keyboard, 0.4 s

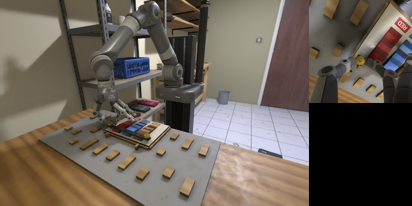R -235 332 656, -1 100 0, 100 1 -1, 32, tips 0 -29 176, 30 125 157, 0 26 179, -30 125 157. Base. Camera 408, -1 35 94, 100 3 0

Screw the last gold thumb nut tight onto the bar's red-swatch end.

> a1 w1 q25 x23 thumb 0 6 0 middle 0 -6 0
